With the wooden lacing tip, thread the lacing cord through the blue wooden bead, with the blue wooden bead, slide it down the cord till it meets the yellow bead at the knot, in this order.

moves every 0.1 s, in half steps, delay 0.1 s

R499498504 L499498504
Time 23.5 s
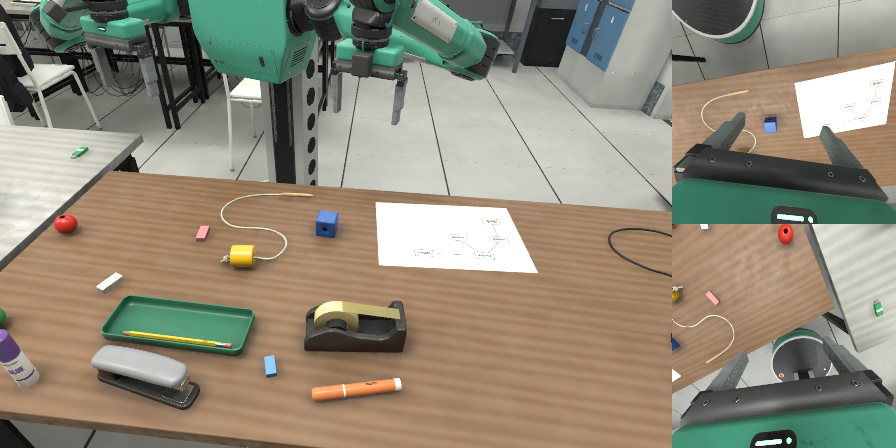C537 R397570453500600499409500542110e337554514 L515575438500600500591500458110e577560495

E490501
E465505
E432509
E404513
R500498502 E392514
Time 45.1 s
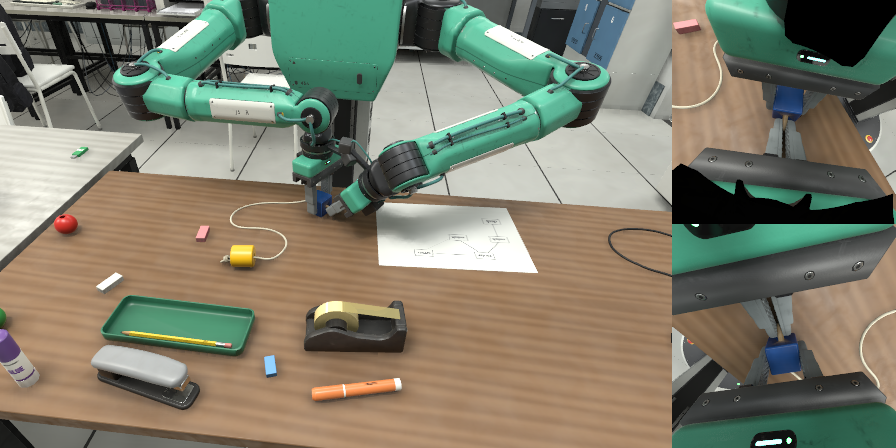C537 R492626433502600497442499418040e401573461 L500624427444573539557500582006e613563443

R500488502 L538490472
R500488500 L544490470e518492510
R500488500 L542490470e518490510
R498490502 L532490478
R498492502 L522494486
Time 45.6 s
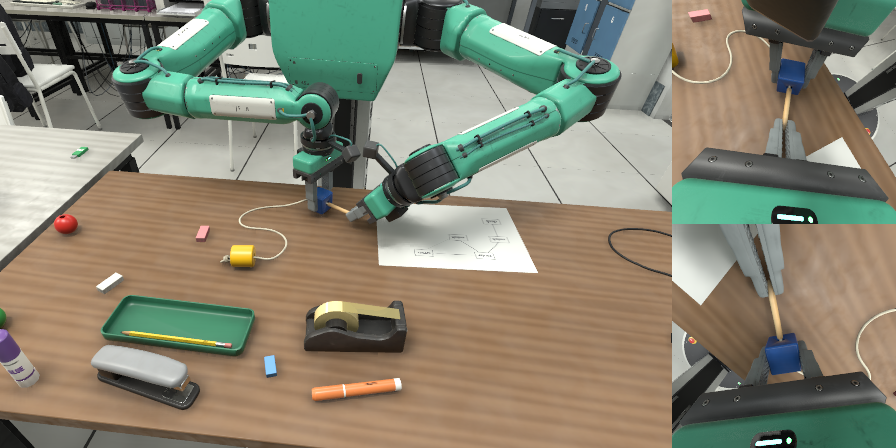C537 R492624433502600497442499418040e402571461 L510622420444573539557500582006e618562446

R498496502 L510496494
hold
hold
hold
R498496498500498500500 L508492496
R496494492500496500500 L520484486500498500500
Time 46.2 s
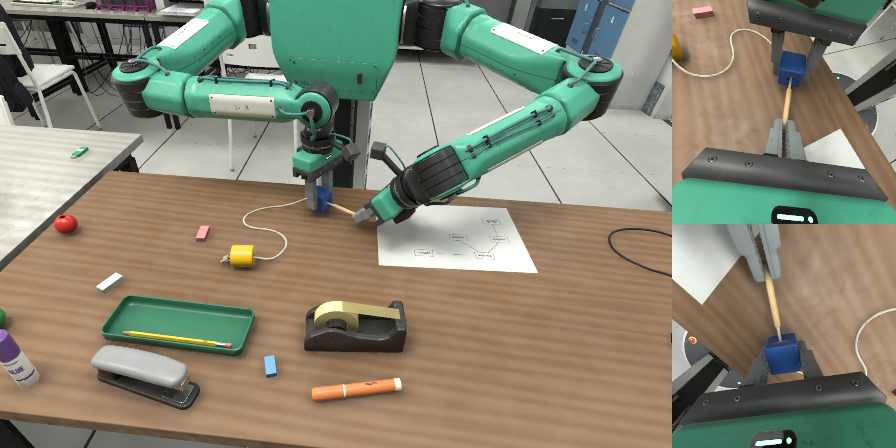C537 R492623433502600497442499418040e401571461 L513622419444573539558500582006e619561447

R492490482500492500500 L540474472500494500500
R490490472500486500500 L556466463500492500500
R486490460500482500500 L568464457500492500500
R482490452500480500500e502484496 L574464451500492500500e526482518
R482492446500478500500e504484496 L576470449500492500500e524482514
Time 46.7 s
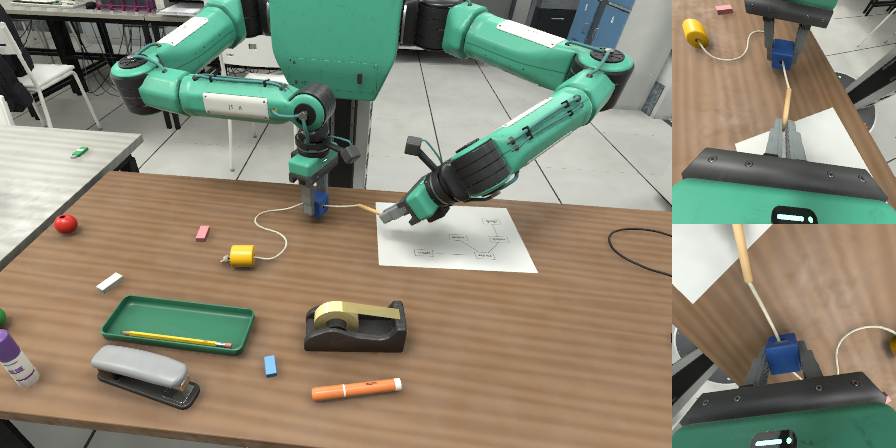C537 R489621424502600498454499411040e402568460 L529613408441573536552500585006e627558453

R483494444498478498500e508490494 L578478447498492498500
R483498444498478498500e506492496 L578486447500492498500
R480498444500478500500 L578490447500490500500
R481498444500476500500 L578494447500490500500
R480498446498476500500 L580496447500492498500
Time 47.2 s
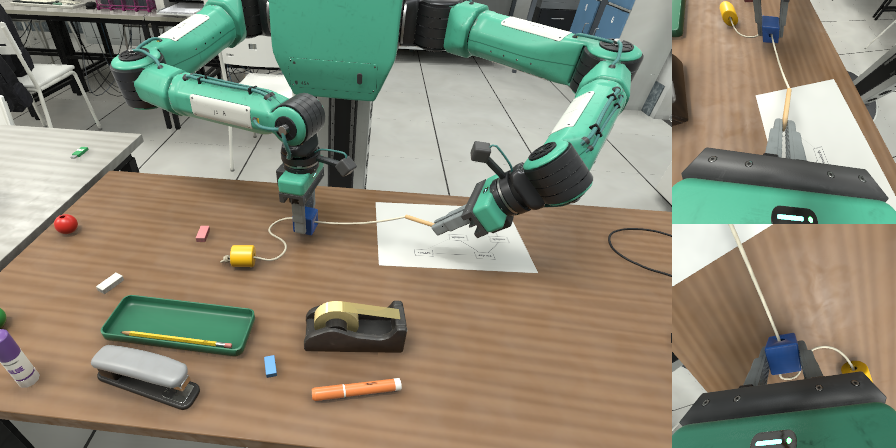C537 R485620409503600499472500404040e403566459 L549610395439573531545500589006e631556456

R478500450498480500500 L580494447498492498500
R478502454498480500500 L580494445498492500500
R480504458498480500500 L582494447500492500500e484498484
R480506460500482500500 L580496447500490498500e478496478
R478510466500484500500 L574494449498490498500
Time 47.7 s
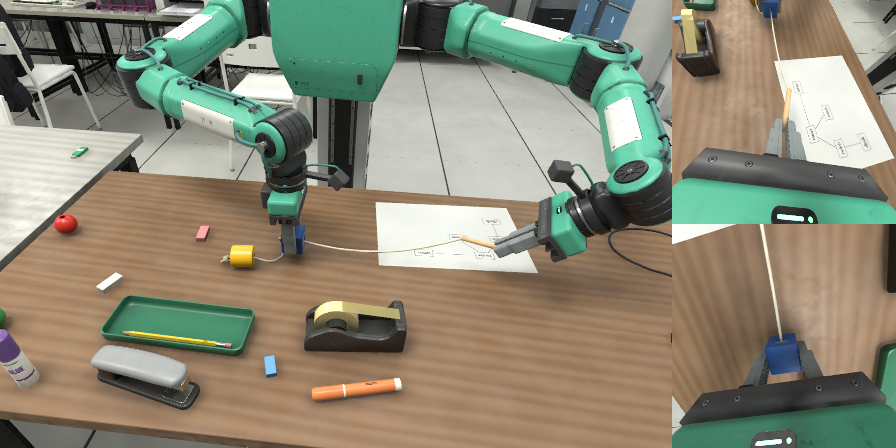C537 R480622395503600499493500400040e408565457 L574609378436573525537500593006e630556455

R480510474498486500500 L566496455500492498500
R484510484498490500500 L550496468
R490504490 L528496480498498500500
R496500498500498500500 L512496492498498500500
hold
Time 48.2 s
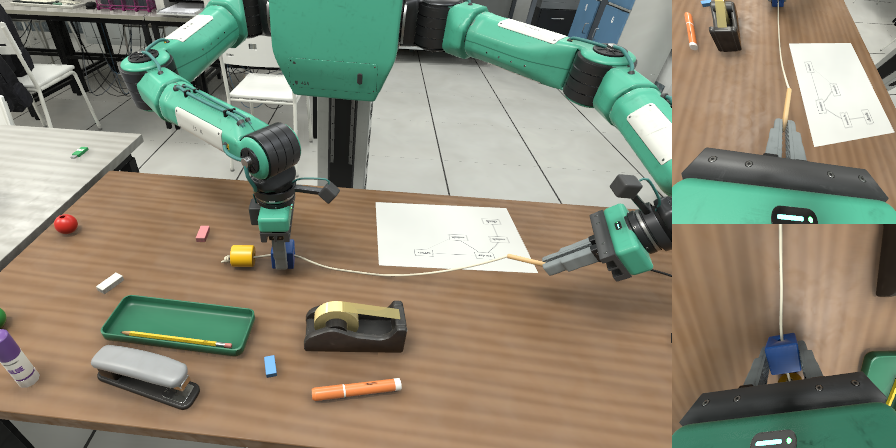C537 R476624390503600499501499400040e408566457 L586609370435573522533500594006e625557451

R498496502
hold
hold
hold
hold
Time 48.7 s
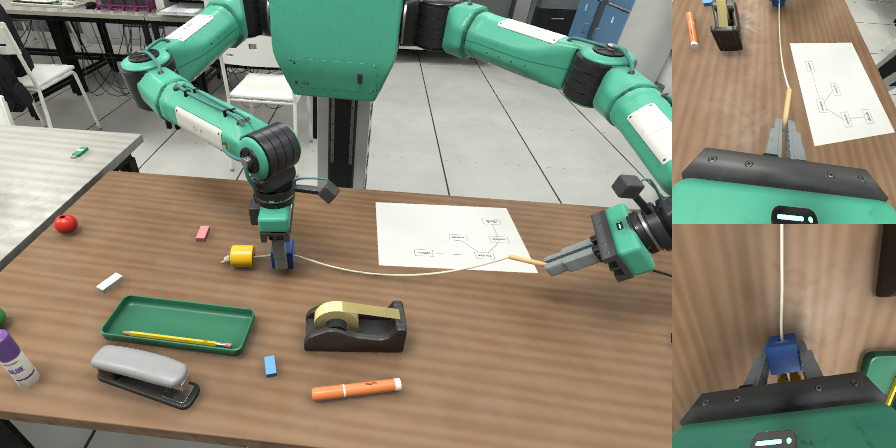C537 R476624390503600499501499400040e409566457 L587608370435573522533500594006e625557451

L498496504
hold
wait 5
R498498502
R490500504
R480502504
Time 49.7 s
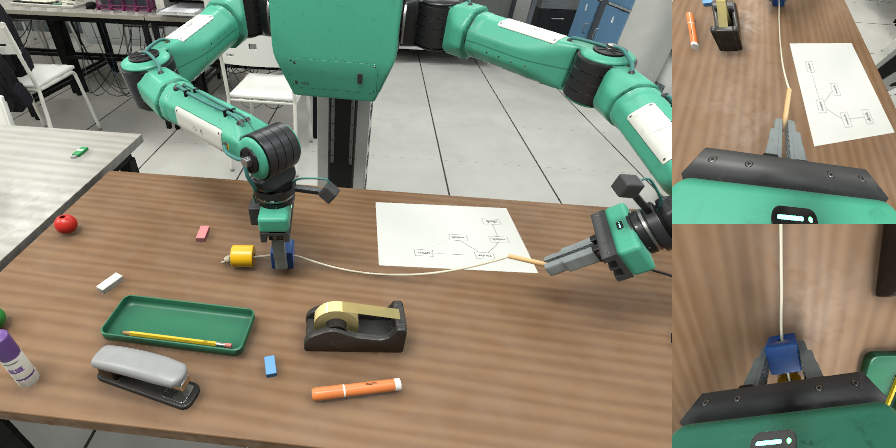C537 R476624390503600499501499400040e408566457 L587608370435573522533500594006e625557451

R470504504
R468504504
R470502504
R476498504
R480498504500502500500
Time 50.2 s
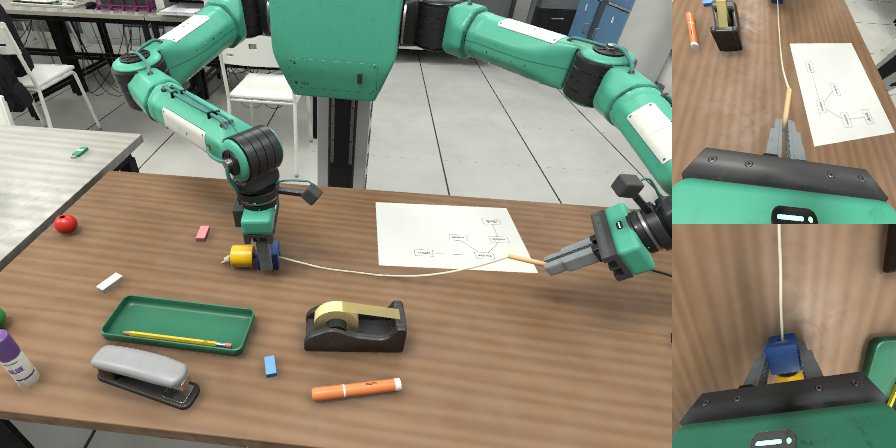C537 R468625390503600499501499400040e403567459 L586608370435573522533500594006e625557451

R484498502e494494502
R490498502
R494498502
hold
hold
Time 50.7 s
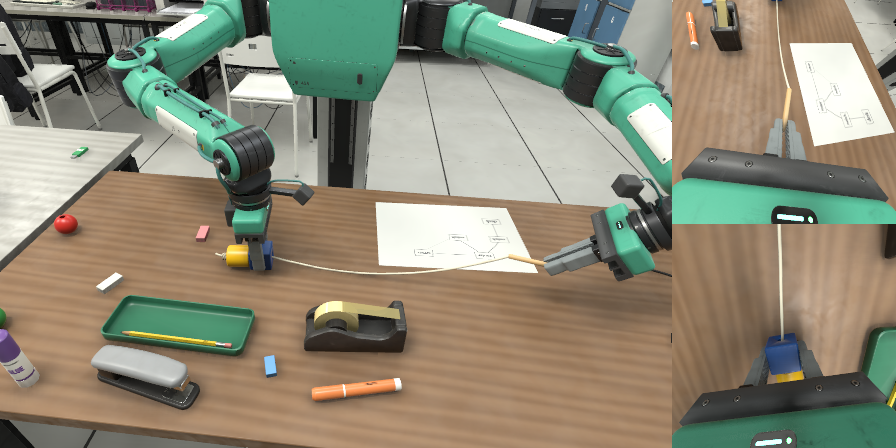C537 R466625390503600499500499400040e401566460 L587608370435573522533500594006e625557451

hold
L496510498498500496500
L496524492498500494500
L496536492498500492500
L498546494496500490500
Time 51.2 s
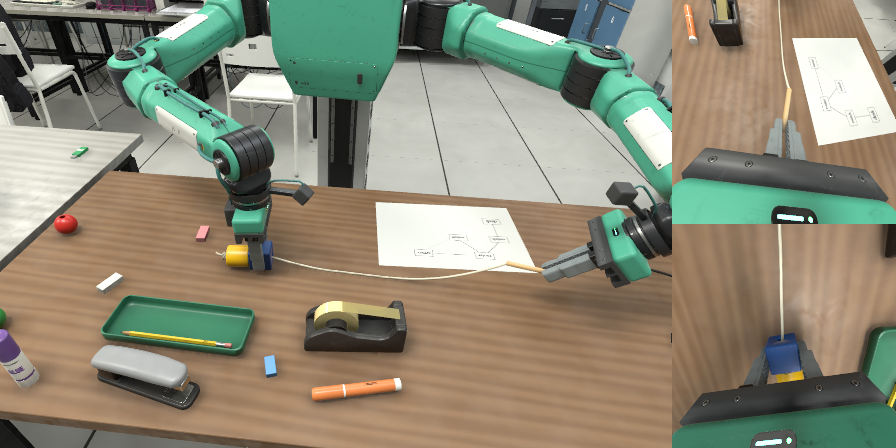C537 R466625390503600499500499400040e401566460 L586613369438575522533500594006e623558450

R500500502 L500550498496500490500e482512488
L500548498496500490500
L500538498496500492500
L500530500496500494500
L498516502
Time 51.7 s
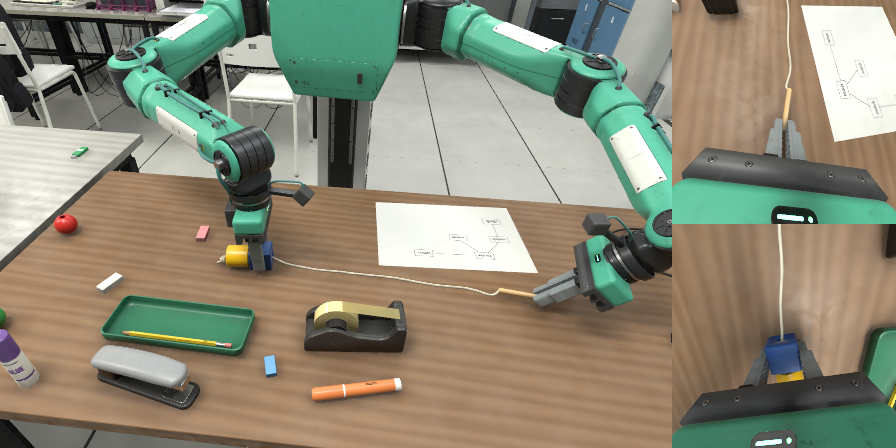C537 R466626390503600499500499400040e401566460 L586626367444581519533500594006e621561448

hold
hold
hold
R498500502500500500523 L500496502500500500534
hold
